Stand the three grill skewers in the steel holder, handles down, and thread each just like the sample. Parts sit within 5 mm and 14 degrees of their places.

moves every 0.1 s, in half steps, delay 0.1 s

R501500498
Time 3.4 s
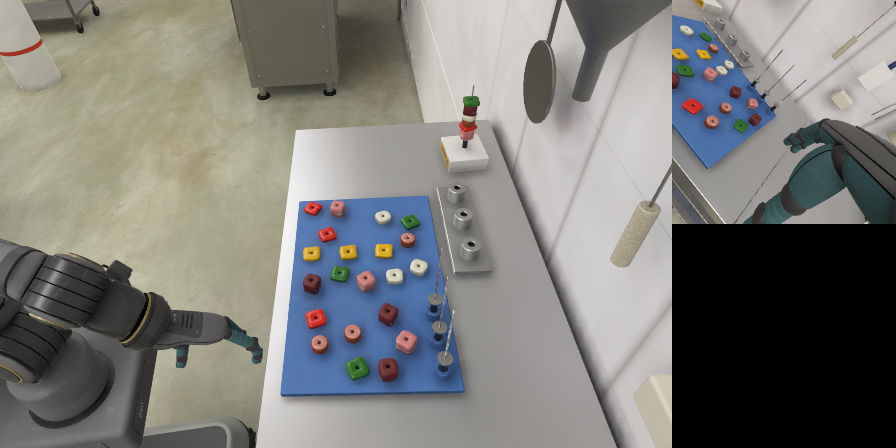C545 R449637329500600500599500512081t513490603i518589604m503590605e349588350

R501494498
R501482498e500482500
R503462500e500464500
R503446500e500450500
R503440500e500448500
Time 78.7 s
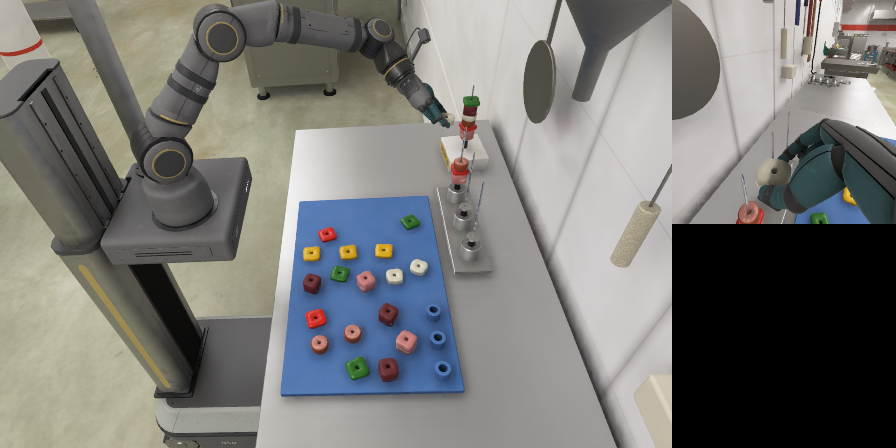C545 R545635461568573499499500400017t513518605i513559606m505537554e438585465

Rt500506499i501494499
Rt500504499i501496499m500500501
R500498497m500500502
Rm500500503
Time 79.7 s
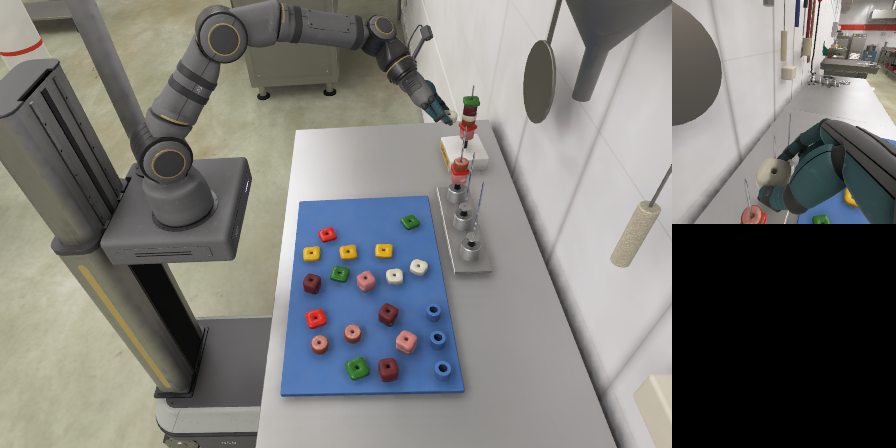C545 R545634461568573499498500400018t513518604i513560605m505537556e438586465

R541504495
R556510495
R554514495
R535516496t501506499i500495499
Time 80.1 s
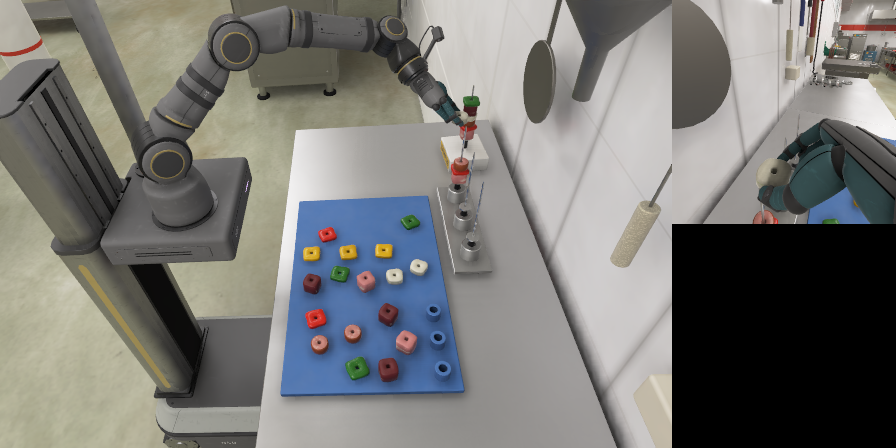C545 R552635460568573499498500400018t513518604i513560605m505537556e443590465

R517520496t501507499i500494499
R503524500t501505499i500496499
R500532500
R500556500
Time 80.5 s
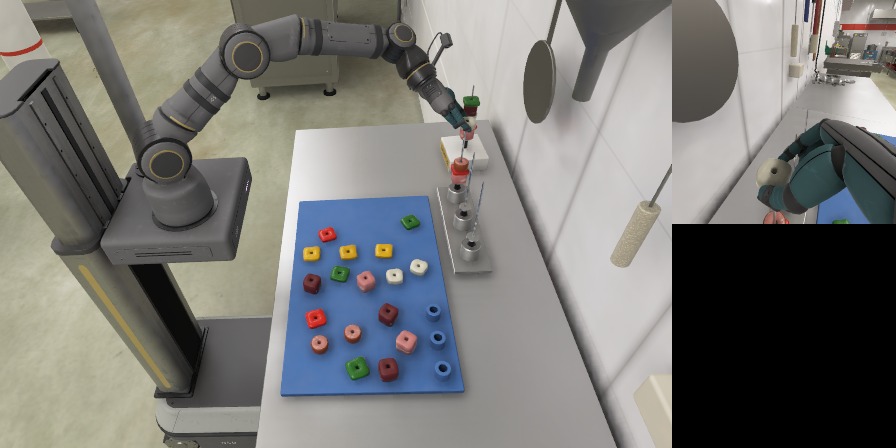C545 R555639460568573499498500400018t514518604i513560605m505537556e447595465

R501582498e509522518
R500600497
R500600497
R498576499
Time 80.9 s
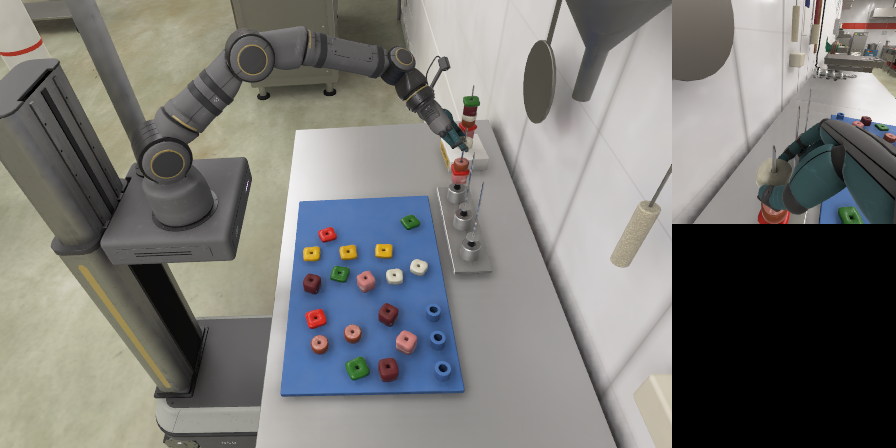C545 R556653460568573499498500400018t514518604i513560605m505537556e449598468

R498548499
hold
hold
R500500497
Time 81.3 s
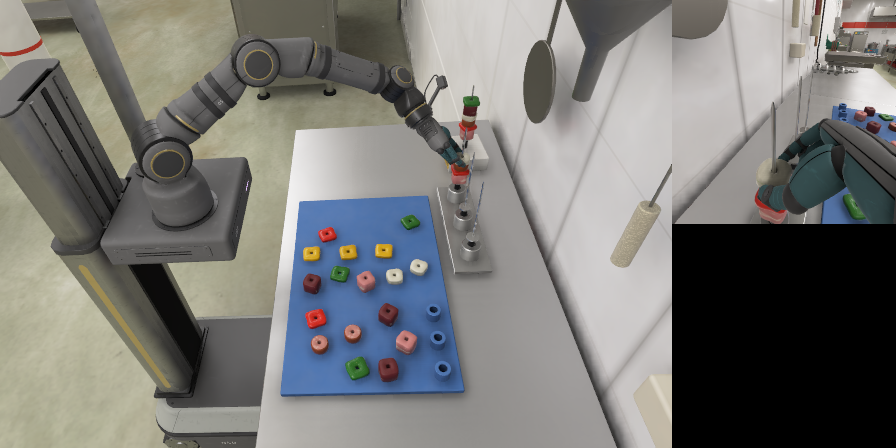C545 R555661460568573499498500400018t514518604i513560605m505537556e450602469

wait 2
R501500498t499502500i500497500
Rt499500500i500500501
Rt500499500i500501500
Rt500498500i500502500
Rt500498500i500502499
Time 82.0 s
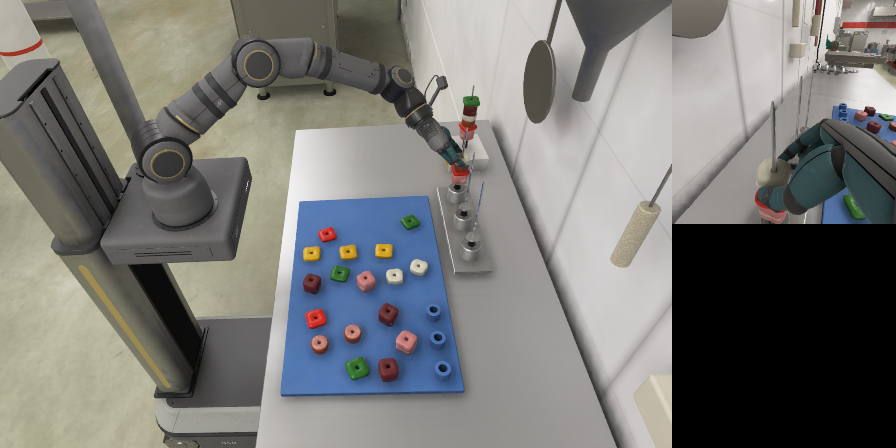C545 R555661460568573499498500400020t514517604i512561606m505537556e450602469

R498500499t500497500i500503500
Rt500497500i500503500m500500501
R491498498m500499503
R470496495m500499504
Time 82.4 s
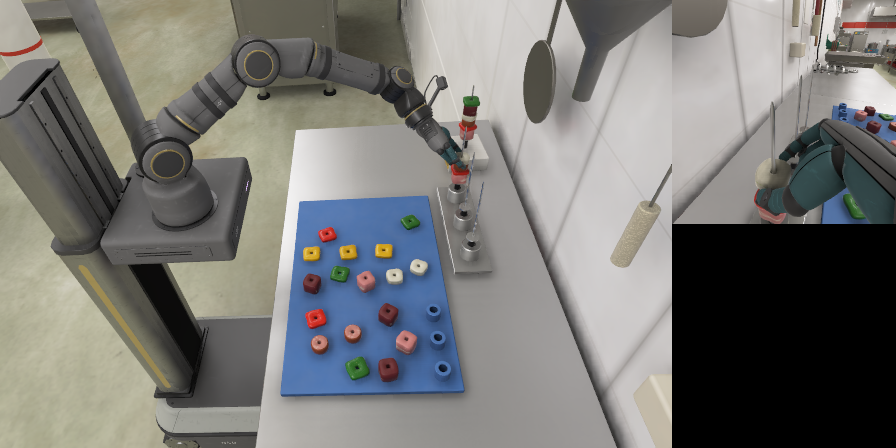C545 R555662460568573499498500400024t513514604i512565605m505537557e450602469

R442494491500504500500t499499500i500501500m500500504
R423500464500512500500m500500503
R415510436500522500500
R418520408500528500500e471464494
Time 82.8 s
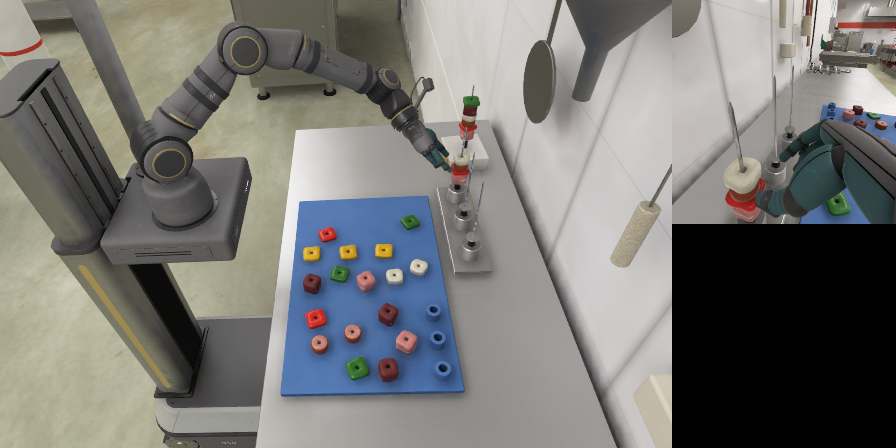C545 R546661457569573497495500400026t513513604i512565605m505537561e445595470

R424524391499532502500m500500501e481474492
R429526385499532502500e489482488
R431528384500532503500e494486482
R432528382502530501500e497488482
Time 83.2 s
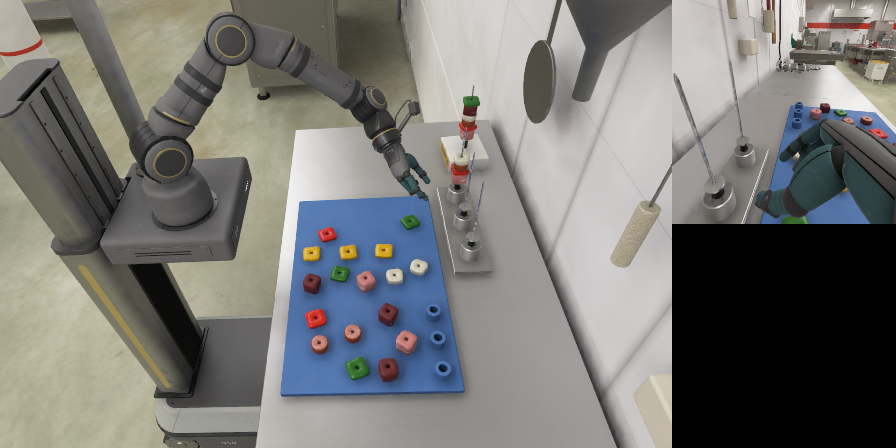C545 R532666438567573484477500403026t513513604i512566605m505536562e441589468

R431528384500530500500
R431528384500526500500
R431528384499524502500
R432528382500522500500
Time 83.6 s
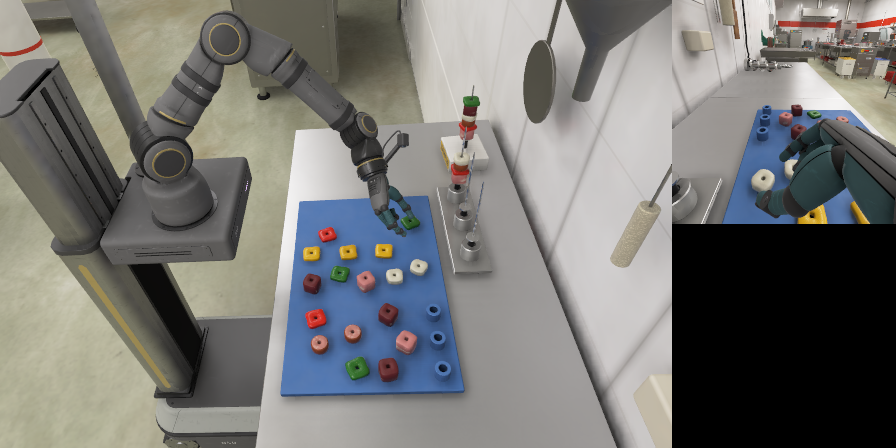C545 R520671417563573473461500408026t513513604i512566605m505537562e441588465

R431528384500520500500
R431528384500518500500
R432526385500516500500
R440524400502512501500e517512486
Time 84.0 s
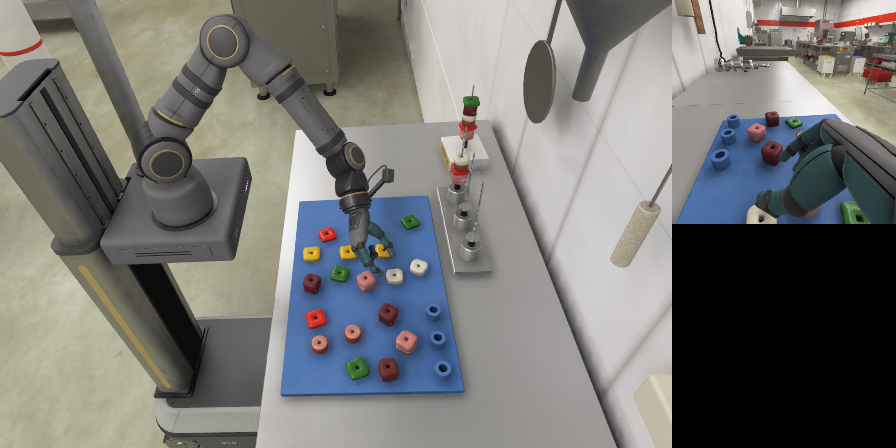C545 R508676397559573466450500413026t513513604i512566605m505537562e442587461

R452518420502510501500e516514490
R470510451e511510496
Re505506497
R497502495
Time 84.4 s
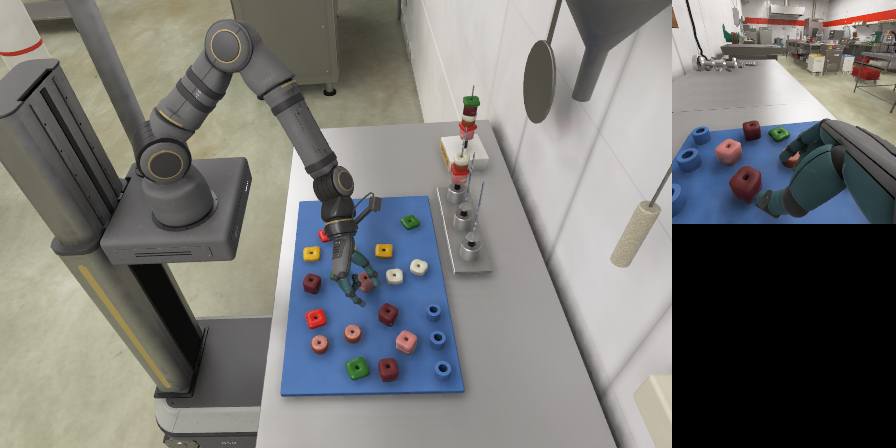C545 R500679384557573463445501416026t513513604i512566605m505537562e445589459

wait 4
R502500501
hold
hold
hold
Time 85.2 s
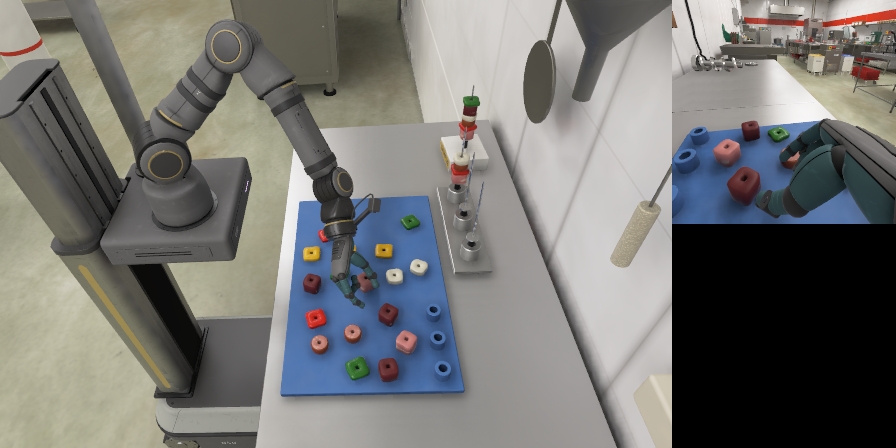C545 R500679384557573463445500416026t513513604i512566605m505537562e445589459

R519510490497504500500
R532522480497510500500
R543534474500512500500
R540540474500512500500
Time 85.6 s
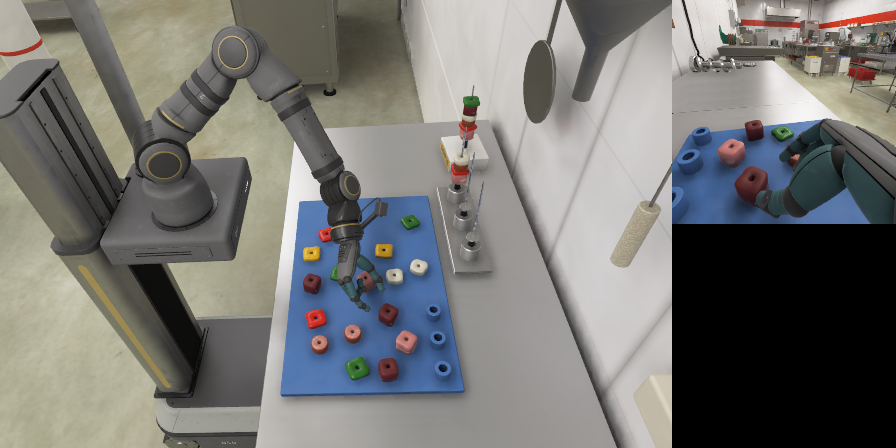C545 R503681382556573460442499418026t513513604i512566605m505537562e448592458

R531540479
R520538486500504500500
R509524492
hold
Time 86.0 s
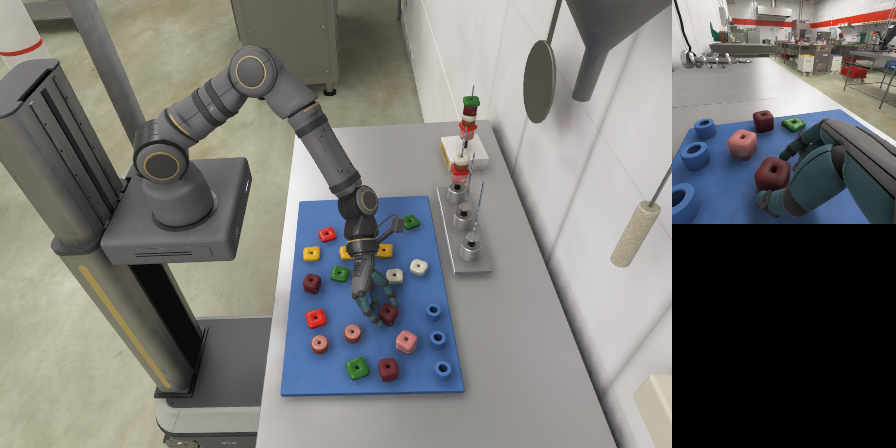C545 R509688378554573458439499421026t513513604i512566605m505537562e454600454

R501502498
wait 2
Rt500503500i500497500
Rt500505500i500495500
Ri500495500
Rt500505500i500494500
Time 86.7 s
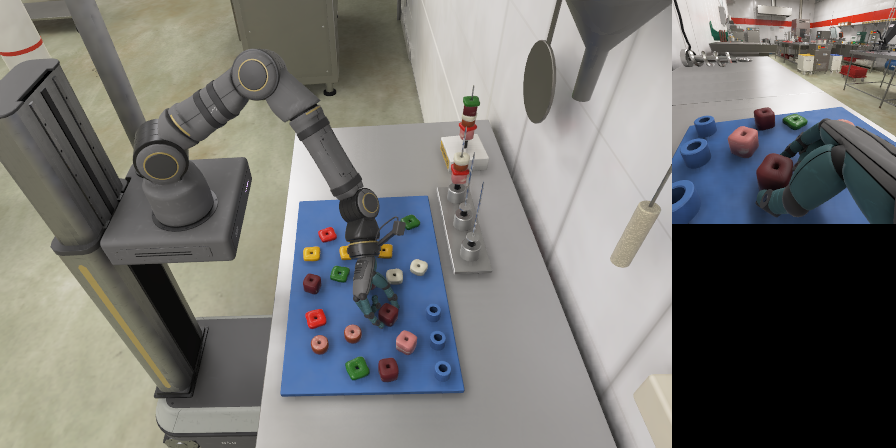C545 R509689378554573458439500421023t513515604i512563605m505537562e455601453

Rt500504500i500494500
Rt500504500i500494500
Rt500502499i501496499
Rt500507498i501493498m500500498
R500496500t500508498i501492498m500500497
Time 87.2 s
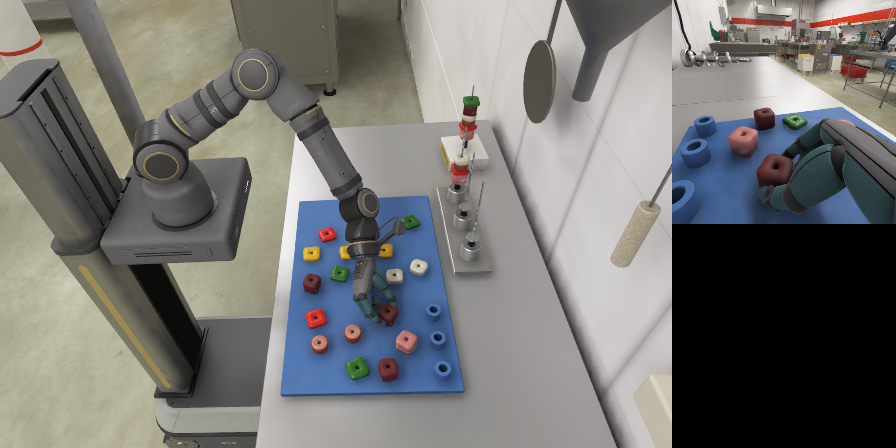C545 R509689378554573458439500421017t513518605i512559606m505537562e455601453

R502472504t501510498
R507444514t501509499m500500497
R519426542500498500500i501492498m500500497
R533424572t501508499
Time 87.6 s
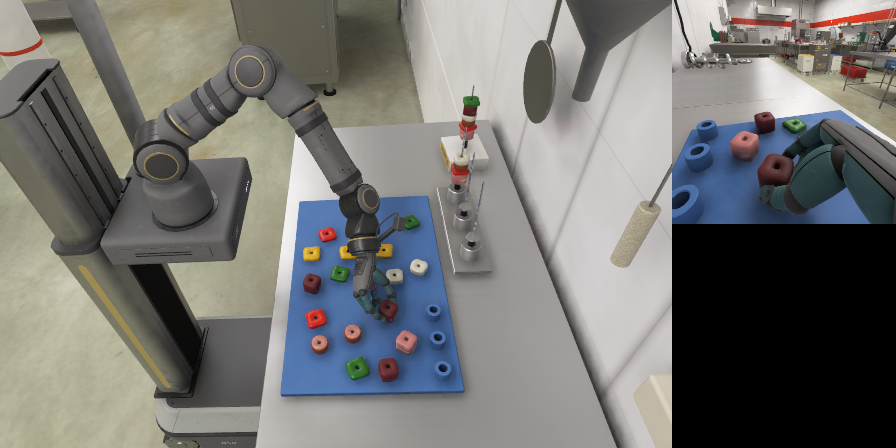C545 R509685379554573458439500421016t513519604i513558605m506537559e453598453

R545428596500496500500
R550432605500492500500m500500497
R549436607500490500500e473478529
R549436607500488500500
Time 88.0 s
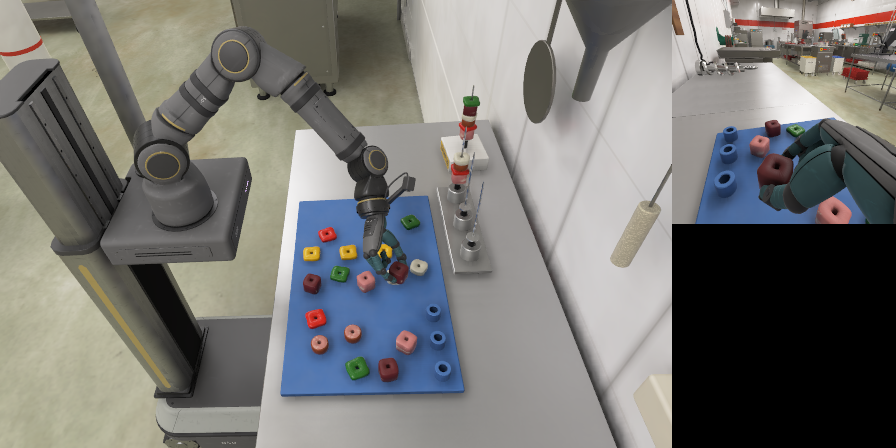C545 R516672394555573459441500419016t513519604i513558605m506537557e447591456

R549436607500484500500m500500498
R549436607500482500500
R549434607500478500500
R549434607500476500500m500501499
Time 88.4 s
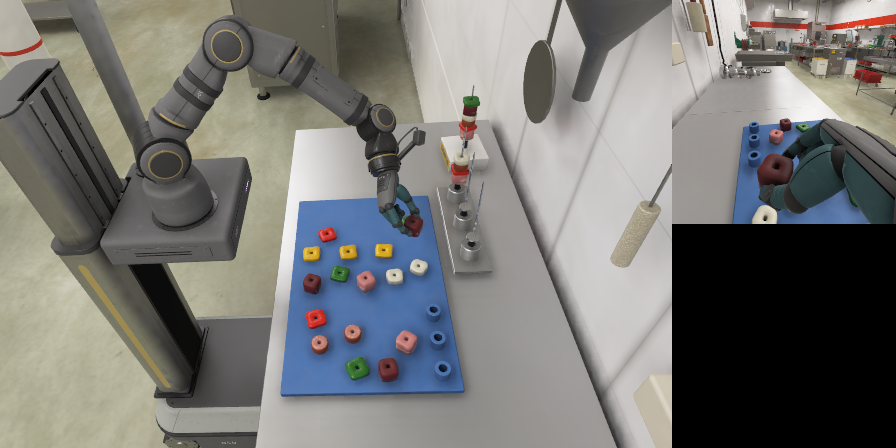C545 R524661413558573464448500414016t513519604i513558605m506537554e443588460

R548434604500472500500
R548436604500470500500
R548436604500468500500
R548434604501464498500
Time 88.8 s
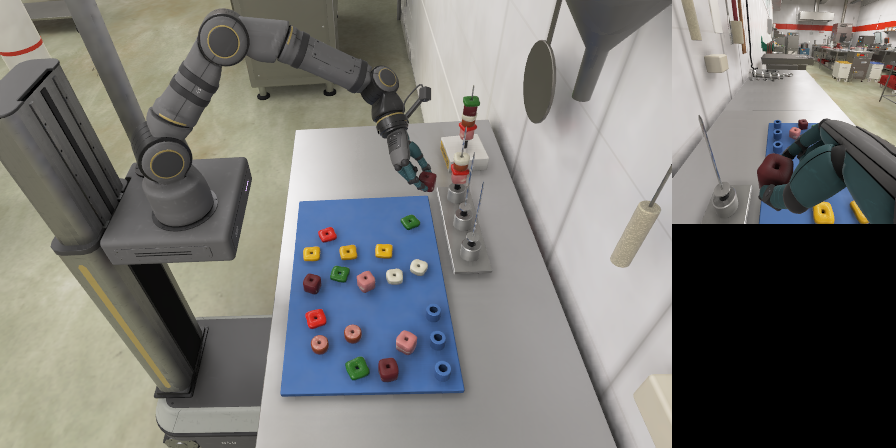C545 R533649432563573474462499407016t513519604i513558605m506538553e440586462

R548434604501460498500e490498515
R547434600501458498500
R541444587500462500500
R534456568500470500500
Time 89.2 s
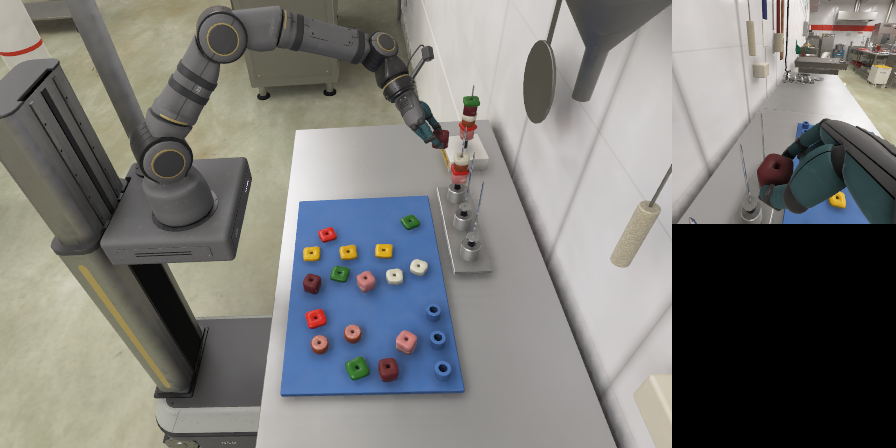C545 R541638451567573489484500401016t513519604i513558605m506538553e438586465

R520474541500482500500
hold
hold
R500498497501498498500
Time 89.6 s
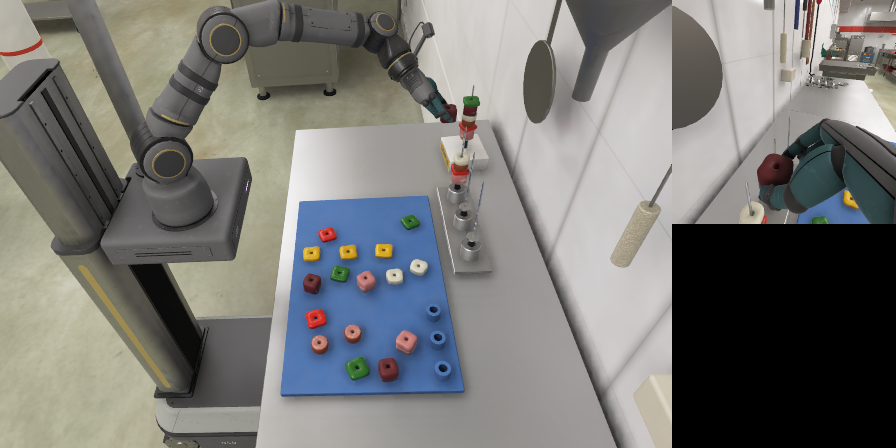C545 R546632461568573498498499400016t513519604i513558605m506538553e439586465

hold
hold
hold
hold
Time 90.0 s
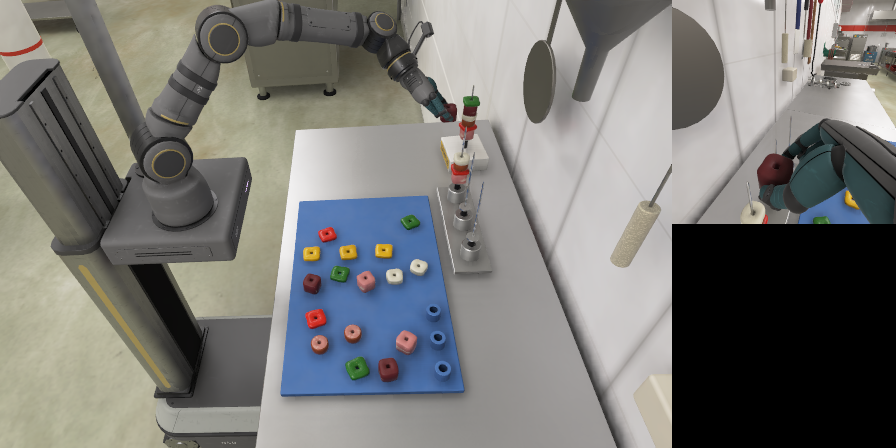C545 R546632461568573499499500400016t513519604i513558605m506538553e438586465

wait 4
R522500495
R545502493
R559508492
R555514494
R535518496
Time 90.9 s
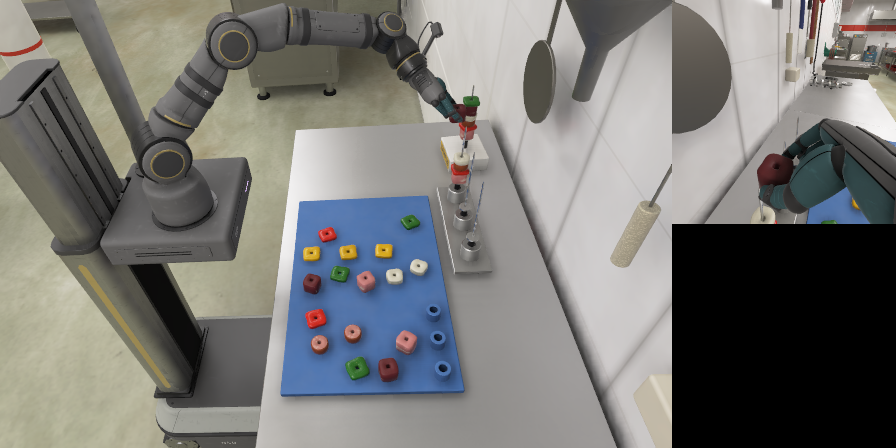C545 R552633460568573499499500400016t513519604i513558605m506538553e443590465

R515520497
R504524498
R498532499
R500550497
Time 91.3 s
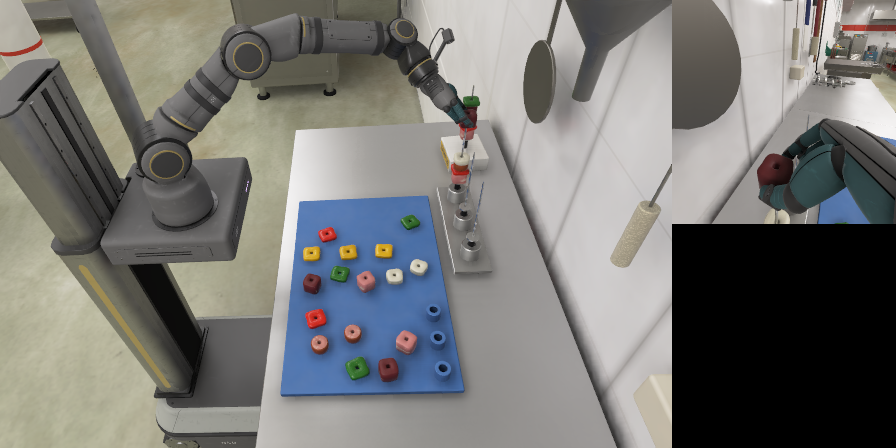C545 R556636460568573499499500400016t513519604i513558605m506538553e447595466

R498568499
R501580498
R498580499e511524517
R500562497
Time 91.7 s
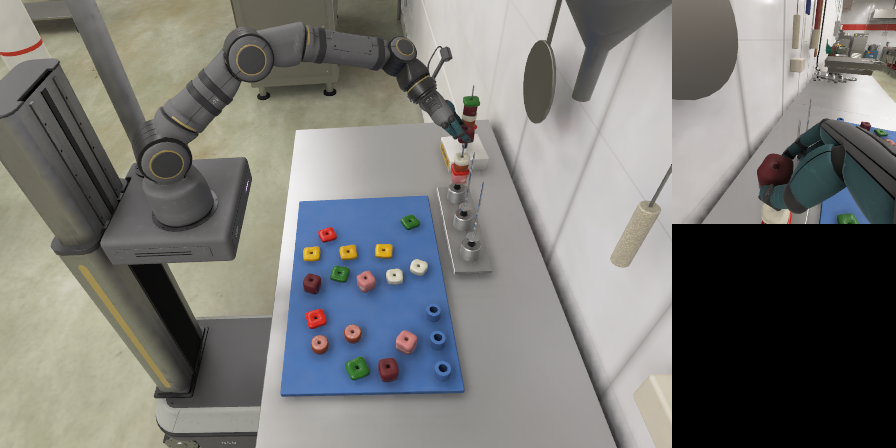C545 R556647460568573499499500400016t513519604i513558605m506538553e449597467

R498542499
hold
R498508499
hold
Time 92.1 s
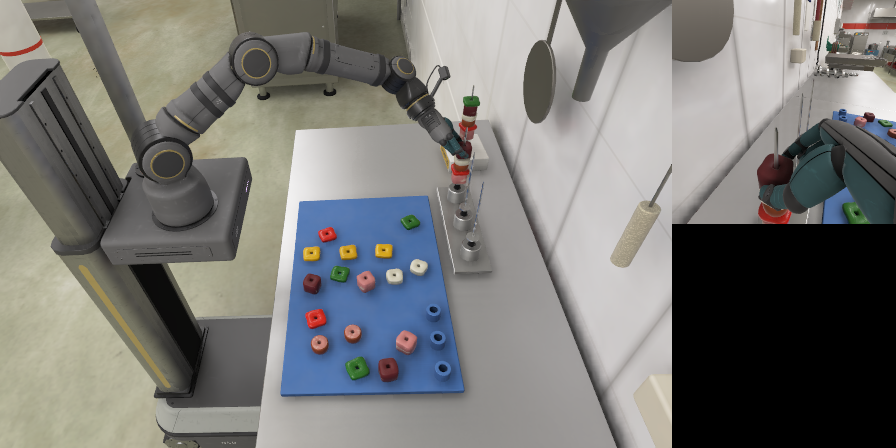C545 R556656460568573499499500400016t513519604i513558605m506538553e450600469

hold
hold
Rt500504499i500496499
R501500498t501500500i500499500
Rt500499500i500501500
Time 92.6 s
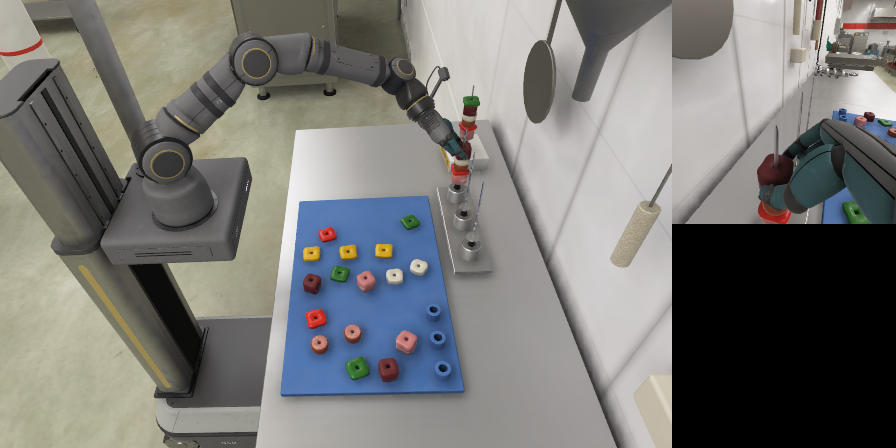C545 R556656460568573499499500400017t513519604i512558605m506538553e450600469

Rt500498500i500502500
Rt500498500i501502500
Rt500497500i500503500
R497500497t500493500i500508500m500499503
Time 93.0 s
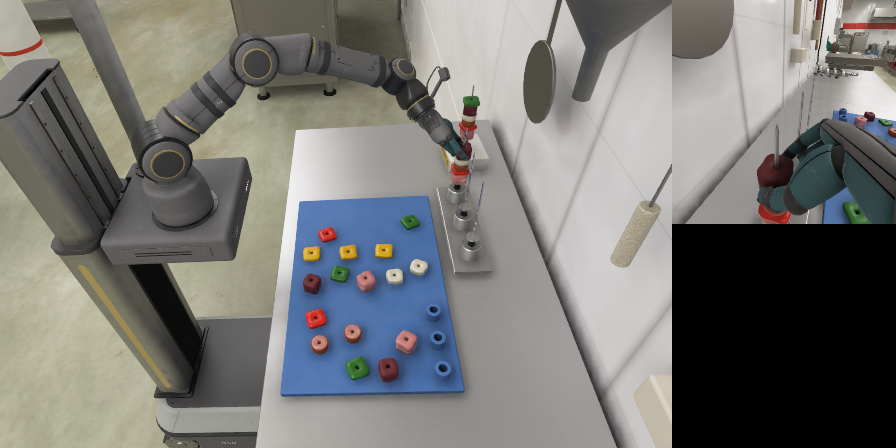C545 R556656460568573499499500400020t513516605i513560605m506538553e450601469

R491498498t500495500m500499506
R469496497500502500500m500498506
R442494491500504500500m500500505
R422502463500514500500m500500504
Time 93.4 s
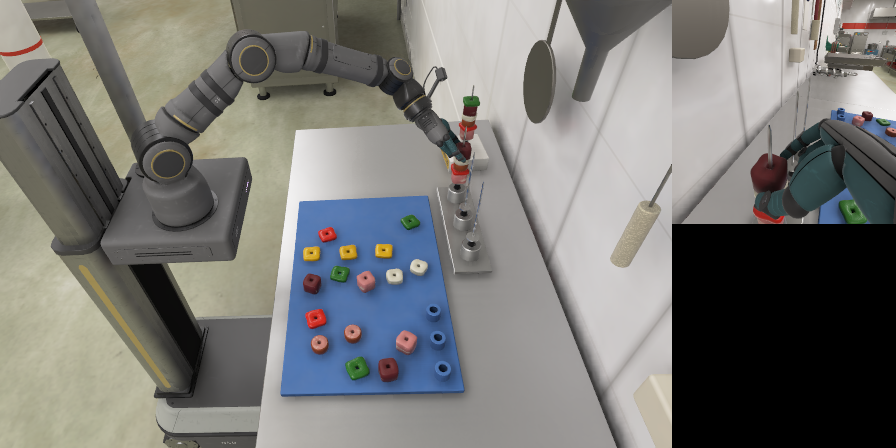C545 R553656460568573499498500400028t513511605i512568605m506536558e449599469

R416510432500524500500
R421522404499534502500
R427526391499538502500m500500501e485478490
R431530384499540502500e493488489
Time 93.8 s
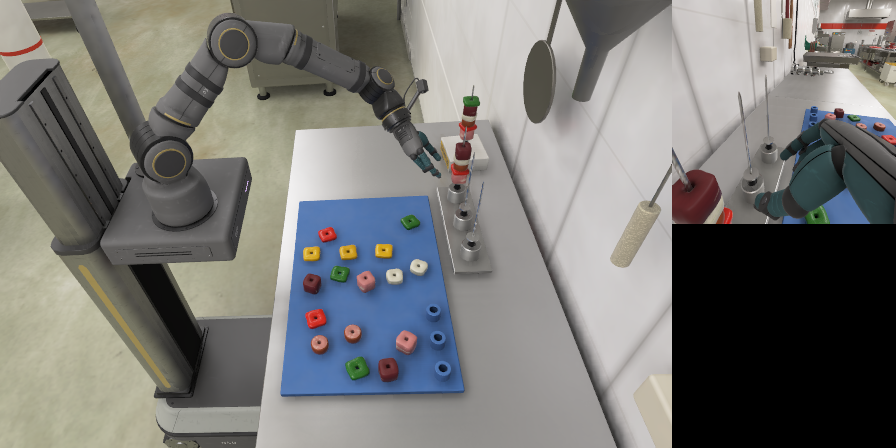C545 R539658448568573489484500401029t513511605i512568605m506536562e442590468

R432530382502542501500e498492487
R432530382502542501500
R433530384500542500500
R432532385500542500500
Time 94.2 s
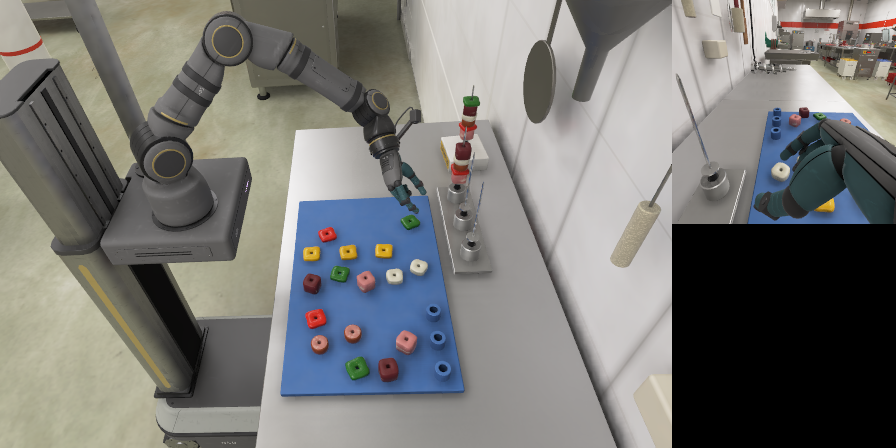C545 R527664427563573473460500408029t513511605i512568605m506536562e441588466

R433532384500542500500
R433530384500540500500
R433530384499540502500
R433530384500540503500
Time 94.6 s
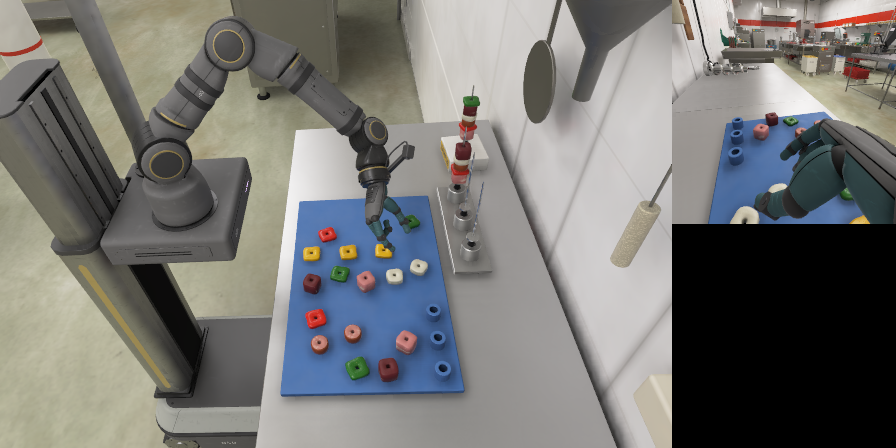C545 R515669406554573458439500421029t513511605i512568605m506536562e443589461

R433530384502542501500e529522469
R433530384500542500500
R433530384500540500500
R436530383500540500500
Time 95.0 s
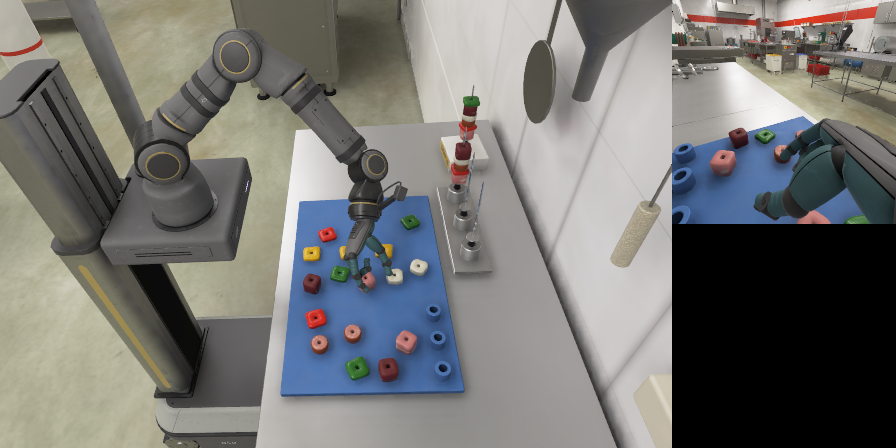C545 R503675385542573446421500439029t513511605i512568605m506536562e448592456

R436530386500540500500
R443526400500536500500
R453522419500528500500
R472512450500516500500
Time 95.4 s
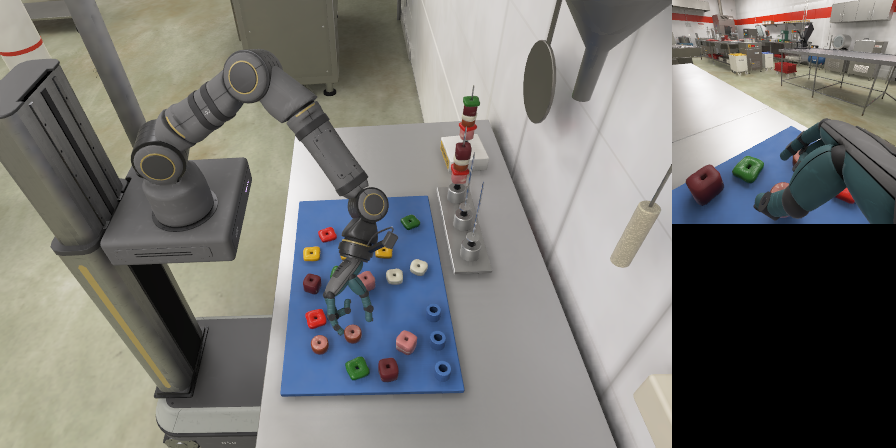C545 R492680366529573438409500458029t513511605i512568605m506536562e453597446

R487506478500508500500
R497500495
hold
hold
hold
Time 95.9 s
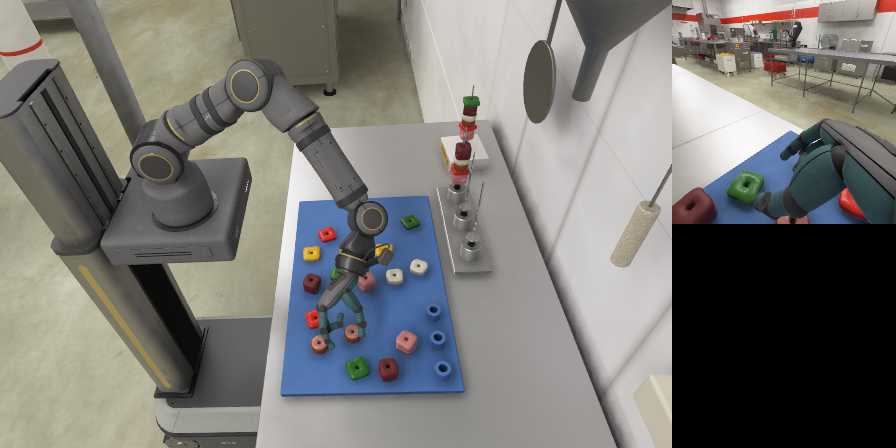C545 R489681361525573437407500463029t513511605i512568605m506536562e455600442

hold
R502498501
hold
hold
R502500501
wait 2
R506510484
R511522465
